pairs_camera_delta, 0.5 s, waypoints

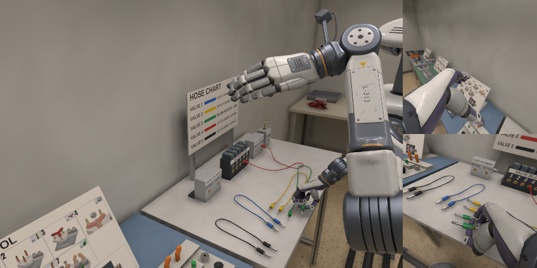R 412 308 1207, -21 98 -2, -87 -18 46, 1, tips 18 34 106, 18 58 107, 7 43 66, -9 39 59, -21 39 54. L 116 -99 666, -51 42 75, 83 3 55, 96, tips 15 12 123, 21 -106 124, 4 -106 125, -13 -107 122, -28 -104 102. Base. Camera 773, -1 -93 -37

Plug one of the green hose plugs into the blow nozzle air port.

R: position x=+18 y=-68 z=+87 rotation rx=-2.3 ry=+14.5 rz=+14.6 grip=-1 thumb thumb_x=+1 thumb_y=+5 thumb_z=-2 index index_x=+1 index_y=-5 index_z=-3 middle middle_x=+0 middle_y=+1 middle_z=-3 ring ring_x=-1 ring_y=+1 ring_z=-1 little little_x=+0 little_y=+1 little_z=-1 | L: position x=+1 y=+0 z=+0 | base forward=+0 left=+0 turn_left=+0.0
